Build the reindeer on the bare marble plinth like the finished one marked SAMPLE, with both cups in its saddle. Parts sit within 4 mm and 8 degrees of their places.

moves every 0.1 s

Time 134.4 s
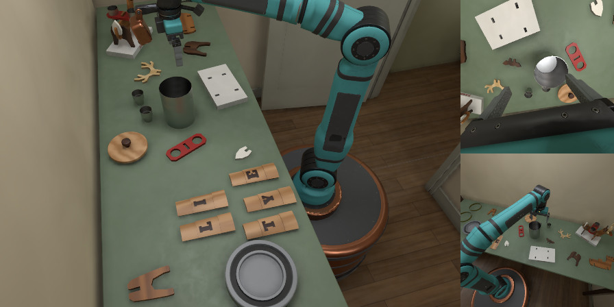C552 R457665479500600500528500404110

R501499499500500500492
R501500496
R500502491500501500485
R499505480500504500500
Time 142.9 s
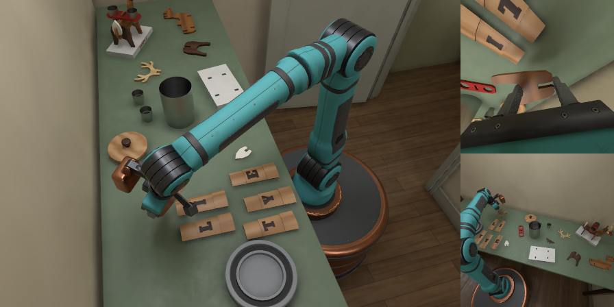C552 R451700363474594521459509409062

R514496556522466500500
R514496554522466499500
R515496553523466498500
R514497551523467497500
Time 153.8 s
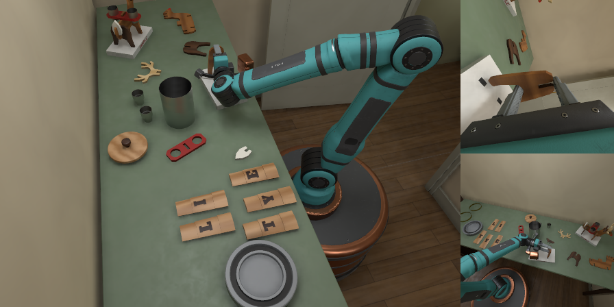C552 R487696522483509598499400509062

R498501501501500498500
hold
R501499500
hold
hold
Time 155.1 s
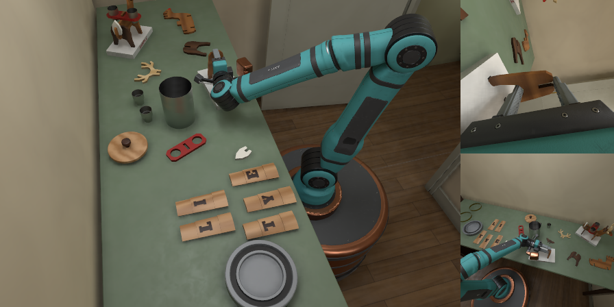C552 R486701522483508598496400508062

R499501502
R499501503
R500501503501500501500
R501501503502500501500
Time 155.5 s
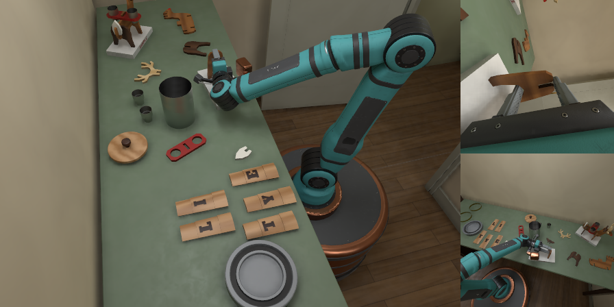C552 R486701523483508598496400508062

R502501499504500502500
R503502496505499502500
R503503495506499502500
R503504495505500502500
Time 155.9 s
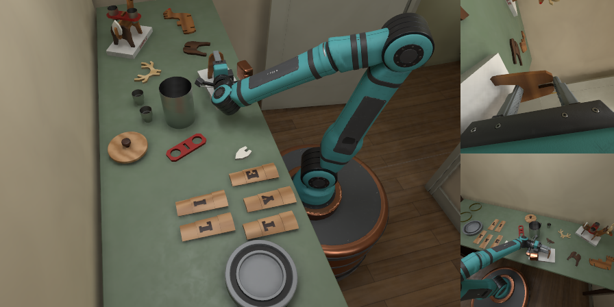C552 R486702522482502598498400502062

R502506496
R502506498
hold
hold
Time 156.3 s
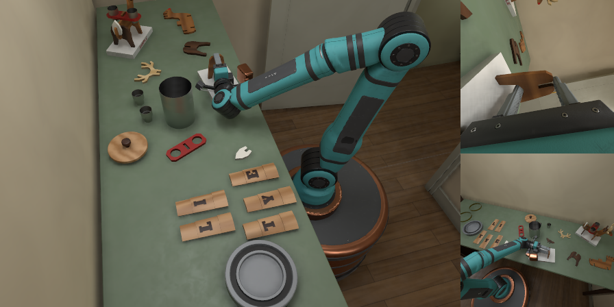C552 R487704521482499598499400499062

hold
R501500499500500500511
hold
hold
hold
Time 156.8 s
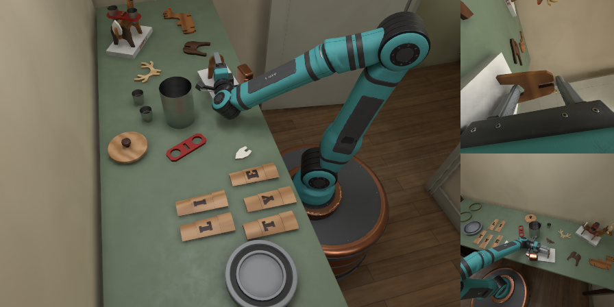C552 R487705521482499598499400499073

hold
hold
R502499494
R504498487499500501500
R507493477497499504500
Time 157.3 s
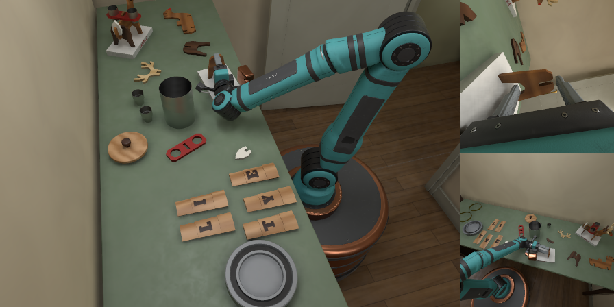C552 R487704518482500598500400500073

R510484473494499509500
R513469479490502516500
R513456492487506522500
R510450507484510525500
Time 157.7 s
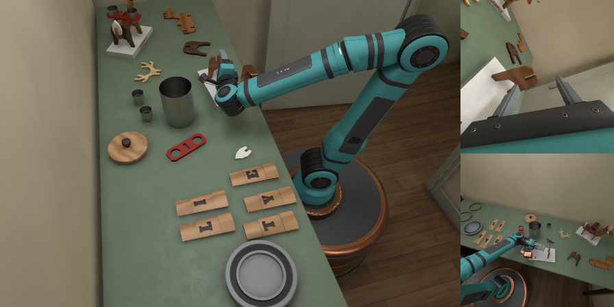C552 R491694512485509599520403512073

R506452517483513525503
R499459525482515524500
R494466531481517523500
R488476536481519521500
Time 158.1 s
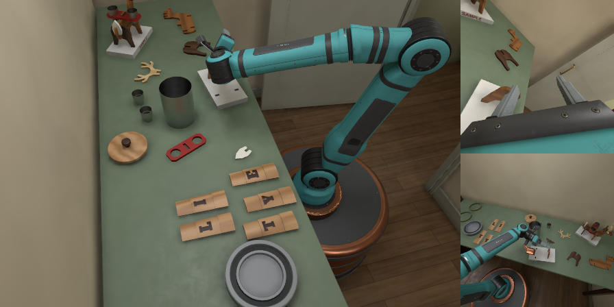C552 R490680521498528596551418525076

R483485539480519520500
R478496540480520519500
R475504539480519519500
R472512537480519518500
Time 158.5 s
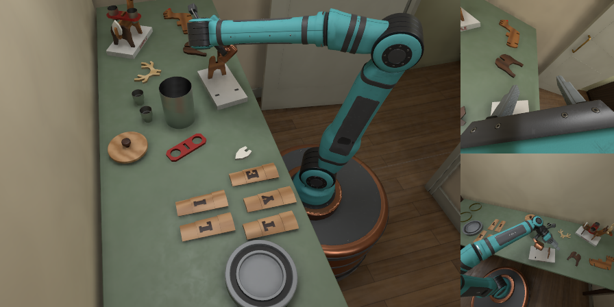C552 R484678533510549587572436528076

R472517536479519518500
R471522534479519517500
R471526533479519517500
R471529532480519517500
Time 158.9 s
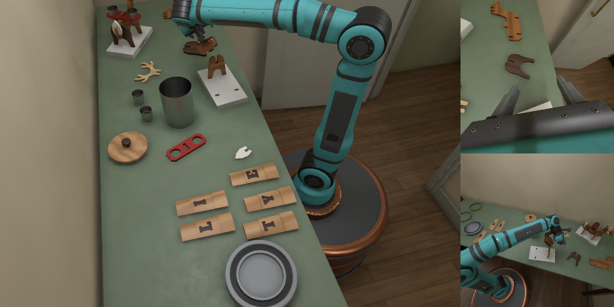C552 R472687547515575565591464521076

R471531532480519517500
R471533532480519517500
R472535533481519516500
R473537535482519515500
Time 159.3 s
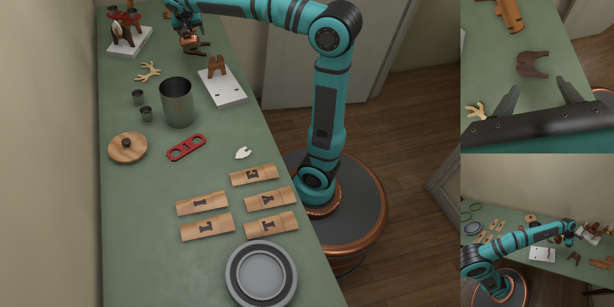C552 R461700559511590542599486504076

R477537536483519513500
R484532536485517511500
R491525533488514509500
R498516526493510506500
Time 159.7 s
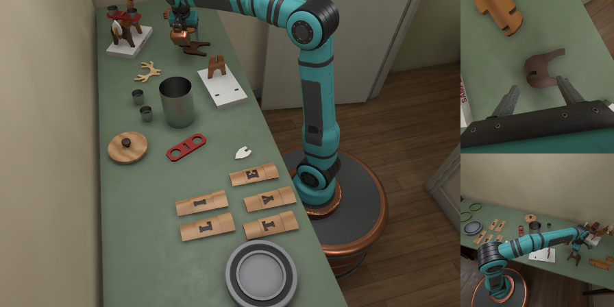C552 R455711572505597523599498485076

R502508517496506504500
R503502509
R502499503
hold
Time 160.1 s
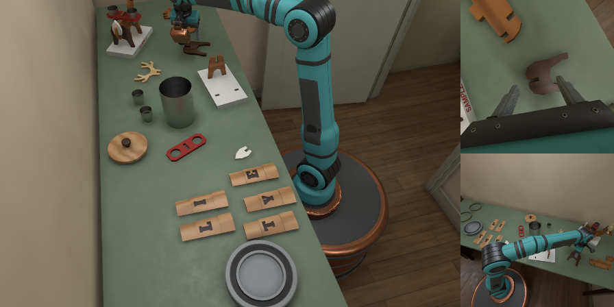C552 R456713575504598521598500481076

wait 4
R502498499
hold
hold
R502507499
R503517499
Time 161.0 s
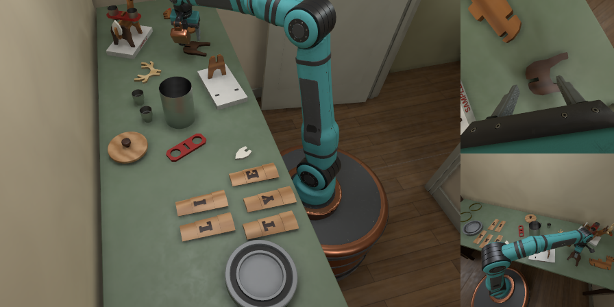C552 R456714575504598521598500481076

R504524500500499500500
R504524500
R503519500
R502515499
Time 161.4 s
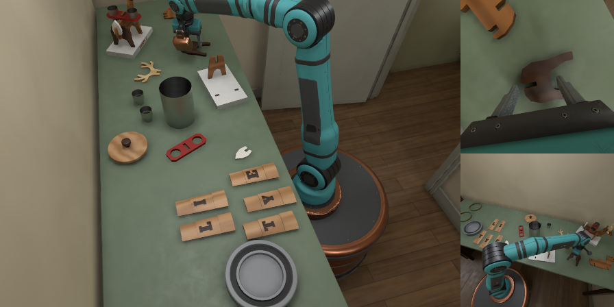C552 R457722575504598521598500482076

R501510500
R501506500
R501503499
R501501499
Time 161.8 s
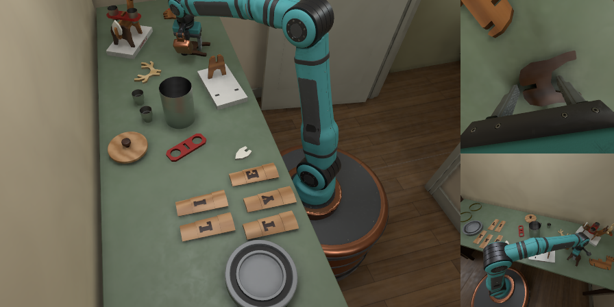C552 R457725575504598521598500482076

hold
hold
R501498500500500500460
R501498500500500500460
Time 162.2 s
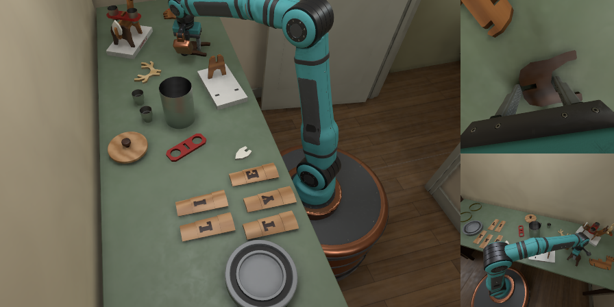C552 R457725575504598521598500482061

R501498499500500500460
R501499499500500500490
R501496499500500501490
R501493500500500501490
R502486500
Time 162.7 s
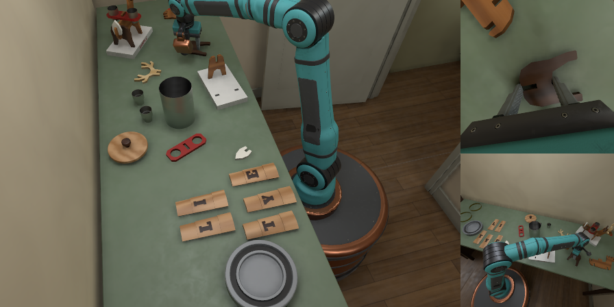C552 R457725575503598521598500482060

R501479499
R501472499
R501469499
R501473499
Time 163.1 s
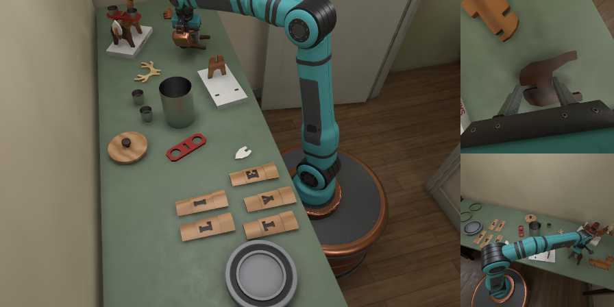C552 R457715575503598521598500482060

R501483499
hold
R501498500
hold
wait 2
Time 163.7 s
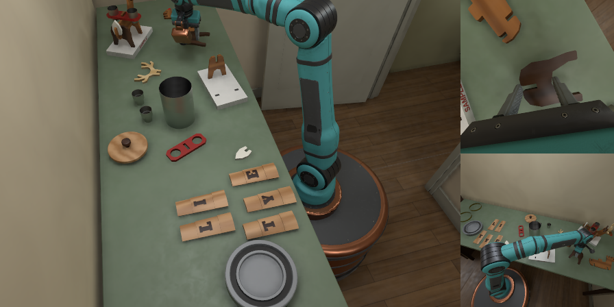C552 R457713575503598521598500482060

R501493498
R501486495501501501500
R500475487504503504500
R500466477506505508500
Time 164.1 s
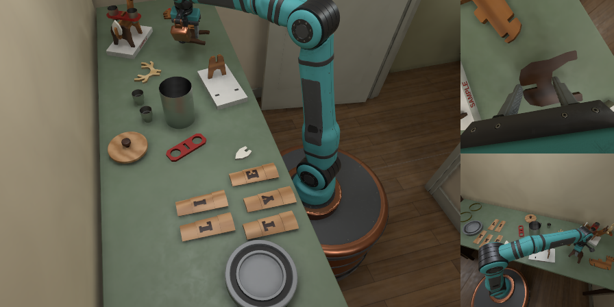C552 R456708573502597523598503480060

R501457466510507512500
R503453459512509515500
R506452456514511517500
R508455455514512518500
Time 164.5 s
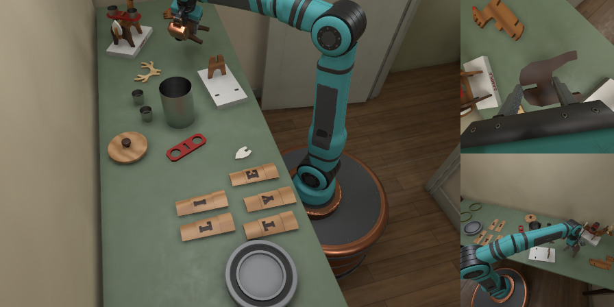C552 R457692559488592538593524471060

R511459456514512519500
R513462458514512519500
R517466460514512518500
R519470462514512518500
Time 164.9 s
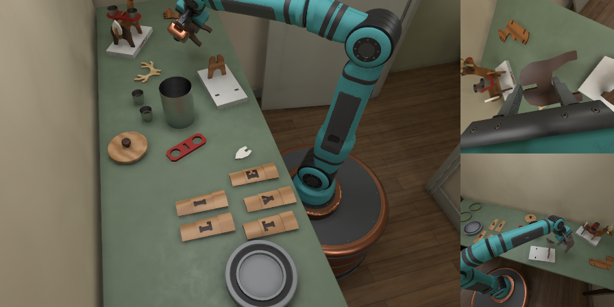C552 R462679544476579556579549464060

R521475464513511517500
R523479465513510517500
R525484467513510516500
R527488468512510515500
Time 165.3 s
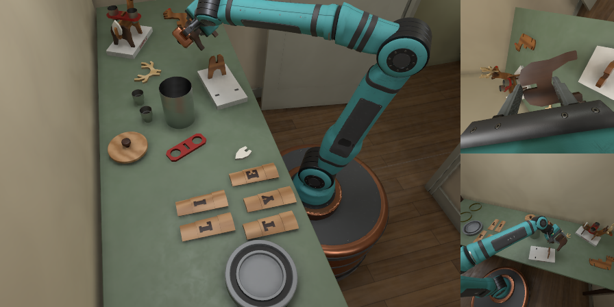C552 R469673532470563571563570465060

R528494469512510515500
R529498470511510515500
R530504472512510515500
R531508473511510515500
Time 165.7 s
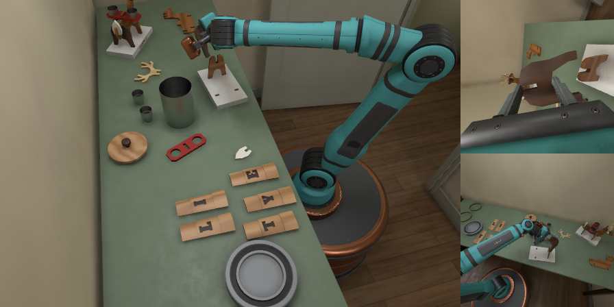C552 R479673522470546583544584469060

R531514474512510514500
R531518474511510514500
R529525473512510514500
R527529473511510515500
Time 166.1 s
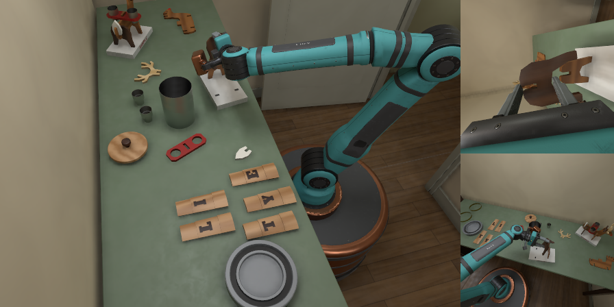C552 R490680512474529592526594478060

R522535472511510515500
R518537471510509514500
R512536473509508511500
R508531477507507508500
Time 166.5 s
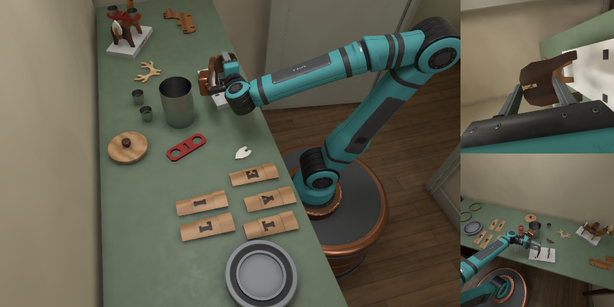C552 R496692502480513597508599489060

R504523483504505505500
R502515488503503503500
R501508494501502502500
hold
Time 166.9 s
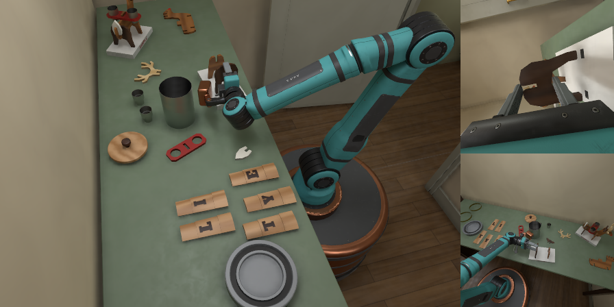C552 R496698498483509598504600492060

hold
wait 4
R501500501
hold
hold
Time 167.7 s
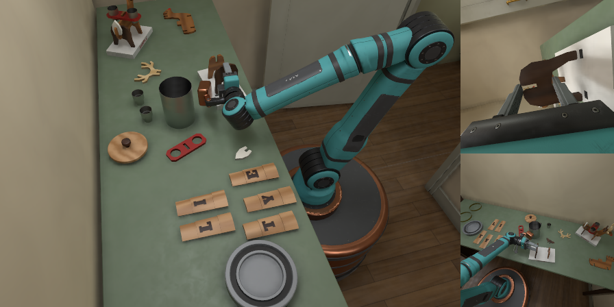C552 R496698498483509598504600492060

hold
R501502500
R501505499
R501506499
R501505500
